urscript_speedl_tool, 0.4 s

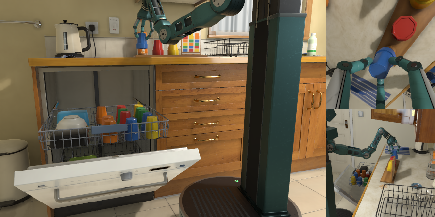R -122 -147 1495, -20 95 25, 14 28 -95, 46, tips 0 -31 152, 27 15 153, -28 16 152. Base. Camera 890, 0 19 98, 100 1 0

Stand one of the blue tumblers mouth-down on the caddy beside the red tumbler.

speedl(in_tool([0.003, 0.006, 0.012, -0.01, 0.01, 0.00]), a=5)
rq_move(201)
set_thumb([0.000, 0.000, 0.000])
set_index([0.000, 0.000, 0.000])
set_middle([0.000, 0.000, -0.002])
set_base([0.000, 0.000, 0.000])
